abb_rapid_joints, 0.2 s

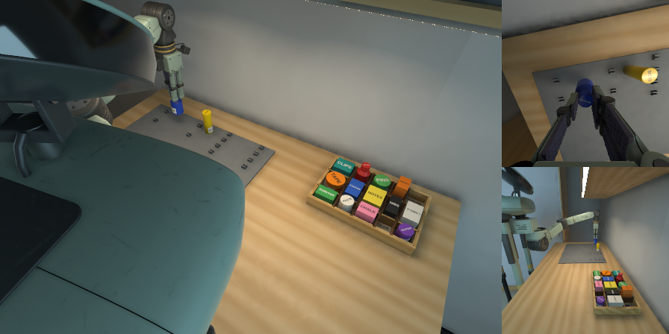R joints -62 105 81 64 80 104 18, 766 300 132, 0 0 -100, -37 -93 0, 22. Torso joints 567. Base. Camera 27 -252 677, 66 24 -71, 35 -94 0
MoveAbsJ [-62.5,105.1,81.3,64.3,79.9,104.3,17.7], vmax, fine, tool0;
g_MoveTo 21.9;
Set_torso [567.2];
Set_base [0.0,0.0,0.0];

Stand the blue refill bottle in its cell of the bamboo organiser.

MoveAbsJ [-61.0,108.4,79.6,62.8,77.8,107.5,17.3], vmax, fine, tool0;
g_MoveTo 13.3;
Set_base [-0.1,0.0,0.0];
